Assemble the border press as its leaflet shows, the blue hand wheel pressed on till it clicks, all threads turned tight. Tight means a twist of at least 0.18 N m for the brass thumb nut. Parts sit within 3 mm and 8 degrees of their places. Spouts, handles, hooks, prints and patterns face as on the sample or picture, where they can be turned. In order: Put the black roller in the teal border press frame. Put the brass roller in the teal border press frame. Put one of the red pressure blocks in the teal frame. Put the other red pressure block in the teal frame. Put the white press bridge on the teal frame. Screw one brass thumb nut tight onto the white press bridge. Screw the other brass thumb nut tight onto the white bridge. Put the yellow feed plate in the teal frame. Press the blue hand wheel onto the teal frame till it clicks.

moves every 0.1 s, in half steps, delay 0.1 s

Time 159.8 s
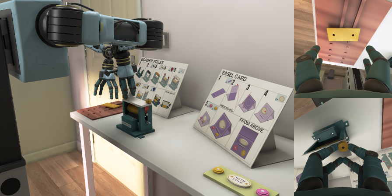C516 R478582557512599503473500596019t519483630i519518631m481505626r481494627e502515486 L444598616488598486577500436108t519562631i519437631m481437631r481563631e386505607

R501498487500566500500t500511497i500482494m500496499r500504499
R499498482500604500500t500510497i500484494m500497499r500503499
R497498478500630500500t500510497i500486495m500498500r500502500
R492498477500644500500t500508497i500488495m500501500r500499500
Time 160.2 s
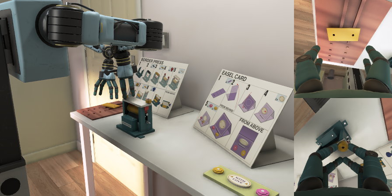C516 R478582556512599498513500599019t519483631i519518631m481506627r481493627e501516486 L444598616488598486577500436108t519562631i519437631m481437631r481563631e386505607

R488498478500650500500t500506498i500490497m500502501r500498501
R485498481500652500500i500491497m500503501r500496501
R482498484500652500500t500505498i500492497m500503501
R479500489500652498500t500505499m500503501r500497501e493528498
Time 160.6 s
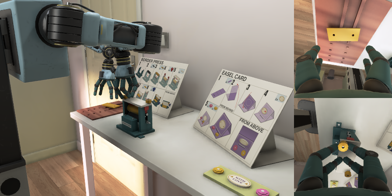C516 R477582553507599491577500564020t519482631i519518631m481508628r481491628e500518486 L444598616488598486577500436108t519562631i519437631m481437631r481563631e386505607

R478498493498652499500i500491497m500501500r500499500
R479498497498652500500t500508498i500488496m500497499r500503499
R480498501500652500500
R481498507500652500500m500498499
